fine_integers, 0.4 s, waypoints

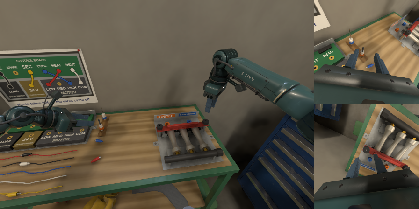R 606 -110 158, 1 0 -100, -87 50 -1, 40. L 453 400 115, 69 -39 -60, -50 -87 -1, 46. Base. Head 12 36. Camera 114 19 494, 79 18 -58, 22 -98 0
60562,-11026,15788,-15704,27079,-143,4048,45275,39962,11539,25376,-6844,12680,4572,0,0,0,2176,6211

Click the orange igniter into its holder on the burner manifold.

60597,-11034,15757,-15705,27081,-148,4048,45192,40906,10409,25755,-5657,13382,4572,-9,13,0,2150,6210
